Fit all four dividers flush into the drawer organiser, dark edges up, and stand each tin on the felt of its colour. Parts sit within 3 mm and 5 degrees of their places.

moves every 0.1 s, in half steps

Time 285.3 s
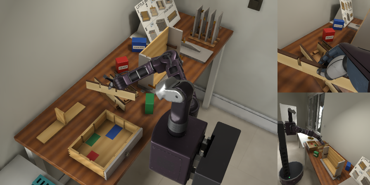C546 R473811558449585510530507595003t512531604i520547605m505547605r492535547l482535543e548742534

R487496432501458499500
R487496435503458500500
R487498432503458500500
R487498432501460499500
R487496435501460499500
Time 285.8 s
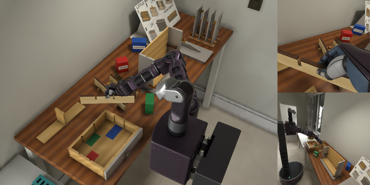C546 R470810542449586494495505600003t512531604i520547605m505547605r492535547l482535543e552743535

R486496433501458501500
R486496433501458501500
R487496435501460501500
R487496435501460501500
R487496432503460500500
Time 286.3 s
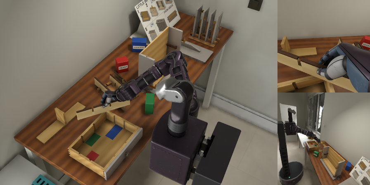C546 R466810525453585477461503592003t512531604i520547605m505547605r492535547l482535543e553743535

R487496432503458500500
R486496433501458501500e489492500
R486498433501458501500
R486498433501460501500
R486502433501460501500
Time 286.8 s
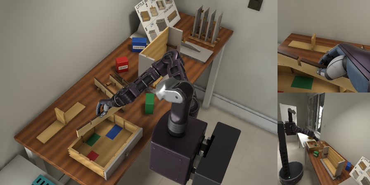C546 R463809508463586464431501572003t512531604i520547605m505547605r492535547l482535543e550742535

R486508436501462501500
R487514443501466501500
R491520459500476500500
R495520474500486500500
R499512490
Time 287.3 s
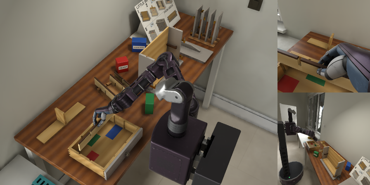C546 R461814498471586457417500556003t512531604i520547605m505547605r492535547l482535543e544744534

hold
R501500499500500500500
hold
Rt502513495i498491496m500493496r499501500
R499500496
R497504494500502500500
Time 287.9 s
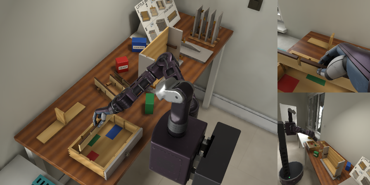C546 R461814498471586457417500555003t512531604i520546605m506547605r491536547l482535543e544745534

R497508494497502500500e493502498
R497510494497502500500
R499510496
R499510496500502500500
R500510497
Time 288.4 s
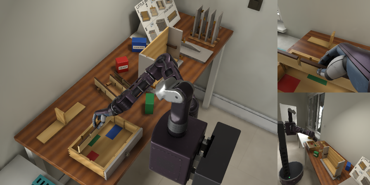C546 R460816497471585456417501556003t512531604i519546605m506547605r491536547l482535543e543747533

R500510497
R500510500
R500510497
R500510497
R500510497
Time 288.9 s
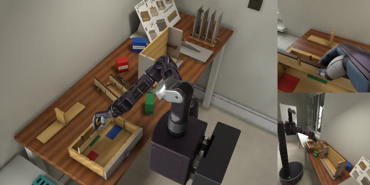C546 R460820497471585456418501557003t512530604i519546605m506547604r491536547l482535543e542749533

R501510499
hold
hold
hold
R499502499500500497500
